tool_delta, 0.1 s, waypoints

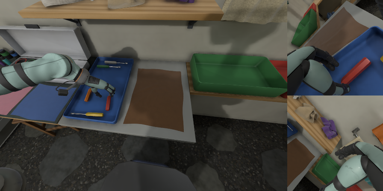R 124 -89 102, 0 100 0, 14 0 99, 81, tips 13 -10 103, 18 89 104, 3 90 105. L -195 403 273, 0 100 0, -100 0 -7, 42, tips 13 -12 105, 18 -67 105, 4 -67 105. Base. Head 9 41. Camera 455, -3 83 55, 100 4 0

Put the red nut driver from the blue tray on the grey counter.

R499500500500500500500 L502498515500500500501t500500500i500499500m500500500 B500500500 E499500
